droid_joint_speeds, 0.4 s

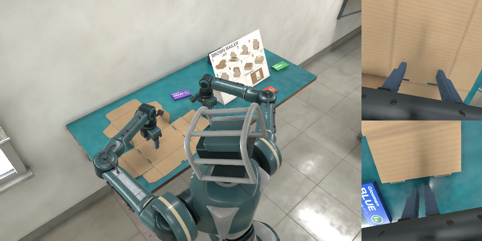R joints 92 57 -91 84 91 -93 -70, 503 -365 23, -4 -2 -100, 99 11 -4, 12. L joints 98 13 -93 81 99 -88 -20, 485 -1 59, -1 -4 -100, -100 -4 1, 60. Torso joints 247. Base. Camera -300 463 1128, 54 -44 -71, -63 -78 0

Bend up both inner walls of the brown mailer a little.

[-0.05, -0.03, -0.01, -0.02, -0.02, 0.05, 0.01, 0.89, -0.18, -0.22, -0.12, -0.20, -0.16, 0.07, 0.03, 0.46, 0.000, 0.000, 0.000, 0.000]
